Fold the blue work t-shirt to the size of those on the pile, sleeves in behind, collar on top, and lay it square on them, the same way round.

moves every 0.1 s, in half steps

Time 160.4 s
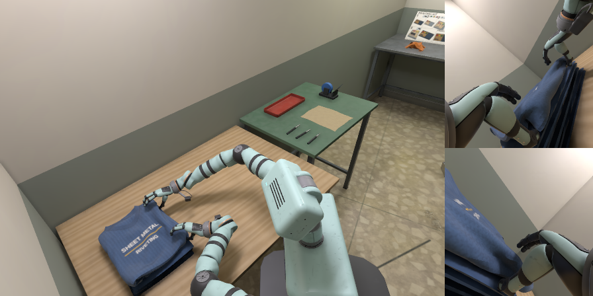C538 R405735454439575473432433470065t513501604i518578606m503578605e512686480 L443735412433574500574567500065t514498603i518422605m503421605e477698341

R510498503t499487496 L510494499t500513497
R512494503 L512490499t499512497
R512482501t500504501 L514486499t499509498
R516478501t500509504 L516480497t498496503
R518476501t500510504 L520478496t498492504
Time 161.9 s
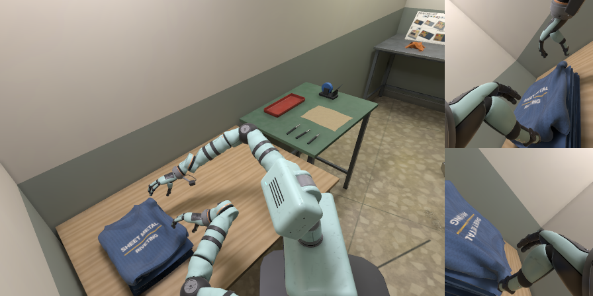C538 R416718456456588482418453467066t512500605i518578606m503578605e519658480 L448717409453588503588547495066t513500605i518422605m503421605e470692333

R507460485508502481500 L469470463498504480500e477474460
R507462485508502481500 L469470463498502480500
R507460485510502481500e478434450 L469468465500502480500
R507460487510502481500e485452461 L468466467499504482500
R505462484508502481500e490470473 L466466467497504482500
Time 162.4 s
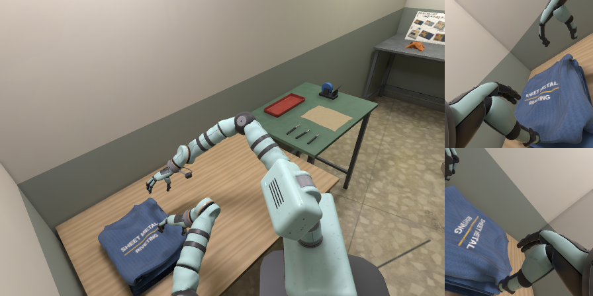C538 R418708453472595489411470465066t512500605i518578606m503578605e516639469 L440710399471596503595529491066t513500605i518422605m503421605e465686322

R505464484508502481500e490478477 L468470467498502480500
R503474486507502483500e488484479 L472480470499502484500
R501480488505504484500e485490481 L472486474499502486500
R501484488505504486500e483492481 L474490476499502486500
R501486490505502488500e483494481 L476492476499502488500
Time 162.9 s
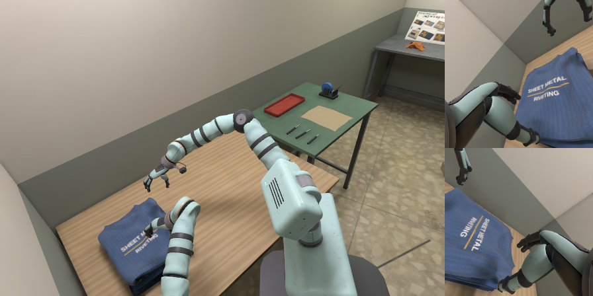C538 R419702450487599494407486467066t512500605i518578606m503578605e514634464 L432705393486599502598514488066t513500605i518422605m503421605e463683316

R501486490505502488500e481496481 L476492476499502488500
R501486488505502486500e480496478 L476492474497502488500
R499484488505502486500e480496478 L476490474497502488500
R501484490505504488500 L480492478499502488500
R503490492 L487494485
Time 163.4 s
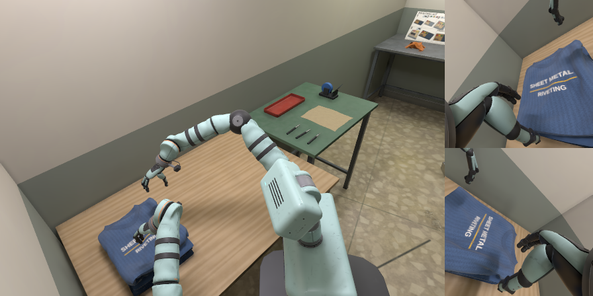C538 R419699448499600499405499468066t512500605i518578606m503578605e510631459 L425704386499600500599502486066t513500605i518422605m503421605e462682312

R502494496 L496496494500500498500
hold
hold
L493506487500502502500t500498500i500504500m500503500
L480514476500504504500t500492500i500509500m500508500
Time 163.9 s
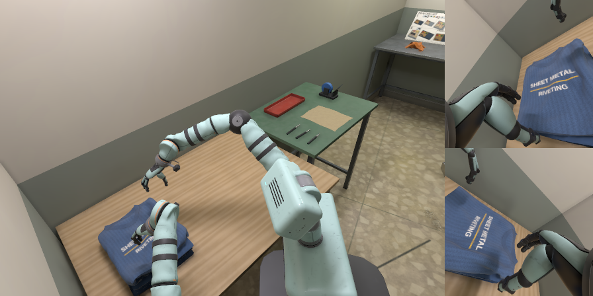C538 R419699448500600500405500469066t512500605i518578606m503578605e510631458 L424704385500600500599500485066t513500605i518422605m503421605e462683311

L476516472502502504500t500488500i500513500m500512500
L476516472502502504500t500489500i500513500m500512500
L476516474500504504500t500489500i500512500m500512500
L478514476500504504500t500490500i500510500m500512500
L478516474502502504500t500490500i500505500m500505500
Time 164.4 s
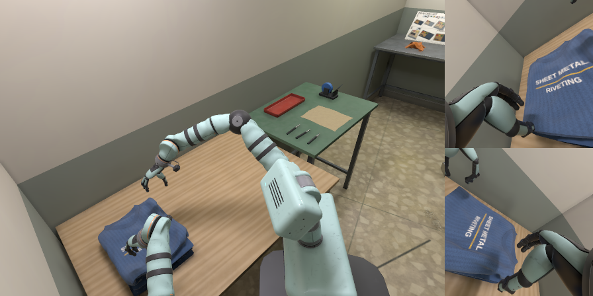C538 R419699448500600500405500469066t512500605i518578606m503578605e510631458 L416710378497600500598503482031t513484605i518441605m503440605e462688305

L478516474502502504500t500497500i500503500m500504500
L482518479500502504500t500496500
L487518485500502504500t500495498i500504499m500503499
L491520487t500498500i500501500m500501500
L493520489502502502500
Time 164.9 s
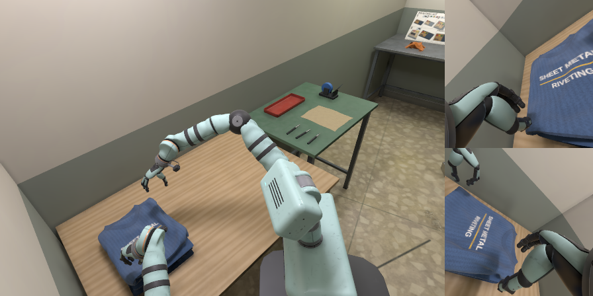C538 R419699448500600500405500469066t512500605i518578606m503578605e510631458 L410716373494600501598506480018t513476604i518446605m503445605e462692300

L493518487502504502500
L491518487i500499500
L491518487500502504500
L493518489
L496510494
